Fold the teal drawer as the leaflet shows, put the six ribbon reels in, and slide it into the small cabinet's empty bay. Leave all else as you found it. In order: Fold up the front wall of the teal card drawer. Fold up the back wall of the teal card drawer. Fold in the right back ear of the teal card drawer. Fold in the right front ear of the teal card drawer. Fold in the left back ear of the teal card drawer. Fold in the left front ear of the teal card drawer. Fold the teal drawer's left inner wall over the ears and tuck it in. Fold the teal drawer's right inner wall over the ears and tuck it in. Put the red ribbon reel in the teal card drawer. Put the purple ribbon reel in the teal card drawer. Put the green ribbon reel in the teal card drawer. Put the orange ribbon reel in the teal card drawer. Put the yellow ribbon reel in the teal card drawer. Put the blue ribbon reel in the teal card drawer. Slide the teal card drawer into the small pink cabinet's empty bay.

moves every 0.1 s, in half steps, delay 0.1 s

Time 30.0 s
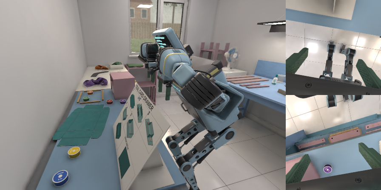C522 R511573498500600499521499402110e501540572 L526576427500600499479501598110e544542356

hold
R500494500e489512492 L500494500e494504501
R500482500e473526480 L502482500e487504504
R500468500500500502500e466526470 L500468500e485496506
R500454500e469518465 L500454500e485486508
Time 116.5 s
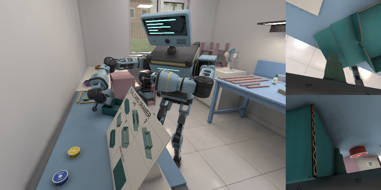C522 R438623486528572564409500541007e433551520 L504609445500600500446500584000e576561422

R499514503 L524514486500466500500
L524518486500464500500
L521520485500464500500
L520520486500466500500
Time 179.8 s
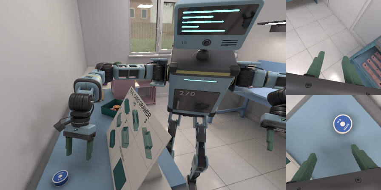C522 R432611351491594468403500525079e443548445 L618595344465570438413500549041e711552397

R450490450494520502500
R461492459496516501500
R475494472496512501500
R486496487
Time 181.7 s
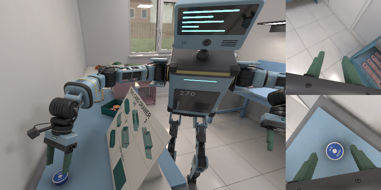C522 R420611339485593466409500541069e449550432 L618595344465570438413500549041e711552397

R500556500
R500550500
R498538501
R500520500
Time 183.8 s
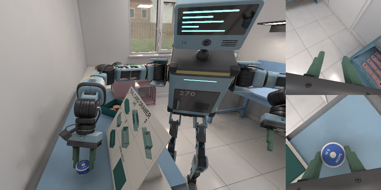C522 R446612341496593463401500511050e446549438 L618595344465570438413500549041e711552397

R525502501500490500500
hold
hold
hold
hold
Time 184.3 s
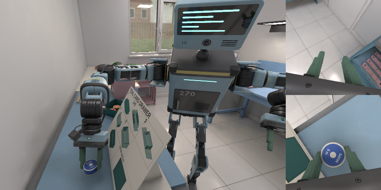C522 R450612341497593463400500506050e446549438 L618595344465570438413500549041e711552397

B498498494
B494494483
B490490471
B486486460
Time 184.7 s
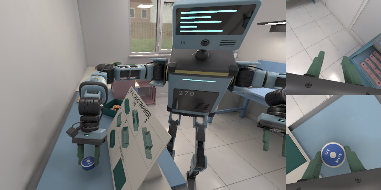C522 R444612347496593463400500510050e445549442 L612596344463570440415499552041e709552395

B483483449
B479480440
B477478434
B475476429
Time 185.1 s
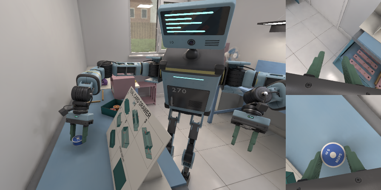C522 R415612389489593464404500529050e434549484 L580595354452570448426499568041e683552385

R501498502 B474476427
B473475425
B474476426
B475477428
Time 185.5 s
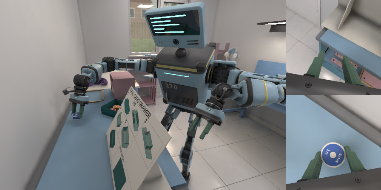C522 R394612438482593467412500547050e431549521 L548595370442571459441500581041e660552380

B477478433
B479480441
B482483448
B486486458
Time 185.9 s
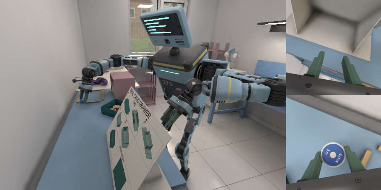C522 R384612489476593471423500564050e437549565 L521595392435571471458500591041e631552380

B490489469
B494493481
hold
hold
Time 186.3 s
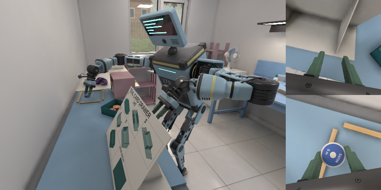C522 R382612511474593473429500570050e443549586 L511595403433570476466500594041e617552382

hold
hold
hold
R517494489500492500500
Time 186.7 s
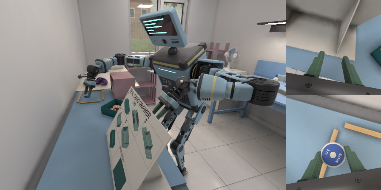C522 R382612510474593473429500570050e443549585 L512595402433570476466500594041e617552382

R536488473500484500500
R558484459500476500500
R571484449500468500500
R579484444500464500500
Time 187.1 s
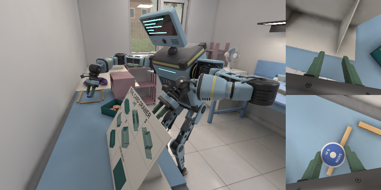C522 R394609501479593469417500556050e443548585 L512595402433570476466500594041e617552382

R583486442500464500500e496488483
R583488442500464500500
R583486442498464499500
R582488443499464497500
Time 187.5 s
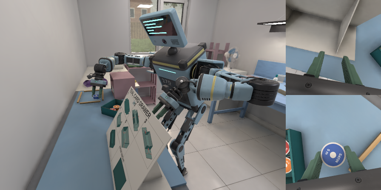C522 R412606488488593464405499531050e442546581 L512595402433570476466500594041e617552382

R582492443501464498500
R583494442500464500500e495492463
R585496443500464500500e497488457
R584496445500466500500
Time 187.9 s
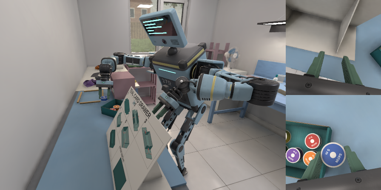C522 R429605477497593463400499507050e441545575 L512595402433570476466500594041e617552382

R582500446498466499500
R580508450499466497500
R575506451500468500500
R558508461500474500500
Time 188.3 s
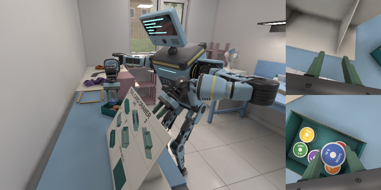C522 R447605465507593463402500481050e441545564 L512595402433570476466500594041e617552382

R541506474500482500500
R520502487498492499500
hold
hold
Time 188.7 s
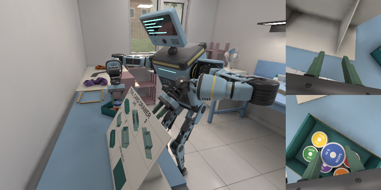C522 R455606460511593464405500470050e441546556 L512595402433570476466500594041e617552382

Re501490498
Re502482497
R500500500e503472495
Re504470493
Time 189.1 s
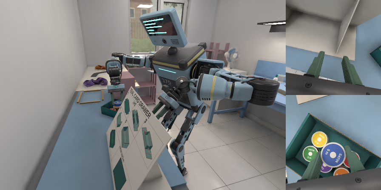C522 R454606460511593464405500470050e442543556 L512595402433570476466500594041e617552382

hold
hold
hold
hold
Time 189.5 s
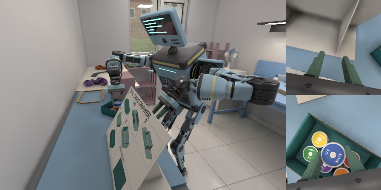C522 R454606460511593464405500470050e442541556 L512595402433570476466500594041e617551382

R498514492500490500500
R495530485500484500500
R495548490500490500500
R498556496500496500500
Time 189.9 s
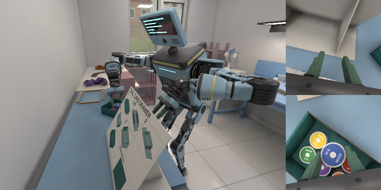C522 R454611458514593465407500464050e442543553 L512595402433570476466500594041e617551382

R500550500e499520490
R500538500e500512493
R500530500
R500524500500500500506
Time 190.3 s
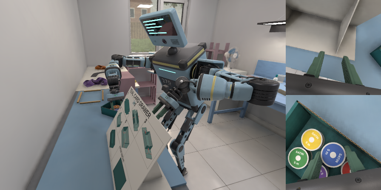C522 R454621458514593465407500463050e442548551 L512595402433570476466500594041e617552382

R500516500
R500502500
R500482500
R499464502
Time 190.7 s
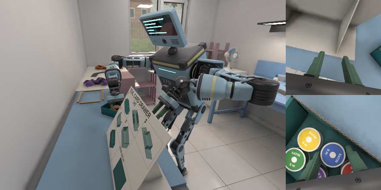C522 R454622458514593465407500462056e442549551 L512595402433570476466500594041e617552382

R488452511
R477450521502504501492
R473464520508514503500
R472476513516522505491
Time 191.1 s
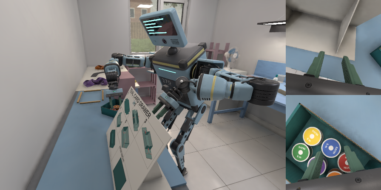C522 R450613461513593466406500465048e441546555 L512595402433570476466500594041e617552382

R473484509518526505500
R473488509518528505492
R473490509518528505500e510472470
R472490506519530503493
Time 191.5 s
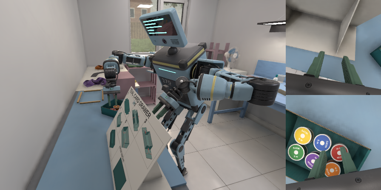C522 R444610463504597477401500485032e443540552 L512595402433570476466500594041e617552382

R473492504519530500500
R471494505519528500500
R471494505519528500500
R473494504520528499500
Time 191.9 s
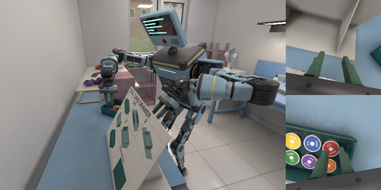C522 R437608465499600493401500510025e445536544 L512595402433570476466500594041e617552382

R475494505518528498500
R472496506518528498500
R472496506518528495500
R475494505518528495500
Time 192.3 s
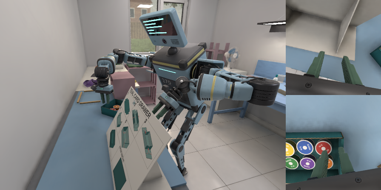C522 R432607466502600505404500529025e447536538 L512595402433570476466500594041e617552382

R478494508516524494500
R484496506513520494500
R491498503507512497500
R497500501503504499500
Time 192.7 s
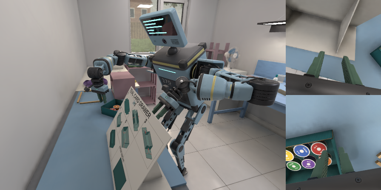C522 R428606467508598515411500545025e449539531 L512595402433570476466500594041e617552382

R497500501
hold
R500500500
R500502500
R498514499
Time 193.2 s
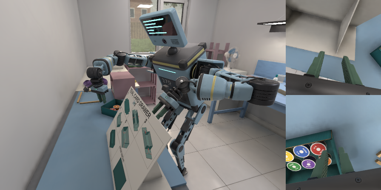C522 R428606467508598516411500546025e450539530 L512595402433570476466500594041e617552382

R498528499
R498542499
R500548500
R500542500
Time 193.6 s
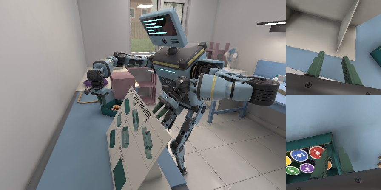C522 R427611467508598516411500546025e449542529 L512595402433570476466500594041e617552382

R500530500
R500514500
hold
R500500500
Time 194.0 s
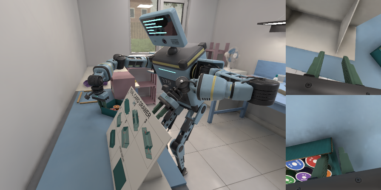C522 R427618467508598516411500546025e449546529 L512595402433570476466500594041e617552382

R500500500500500500482
hold
hold
hold
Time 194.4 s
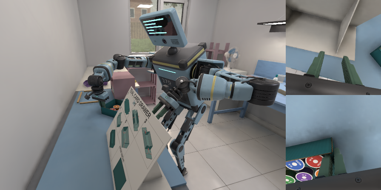C522 R427618467508598516411500546006e449546529 L512595402433570476466500594041e617552382

hold
R500500500500500500497
R500496500
R500478500
R500456500500502500506
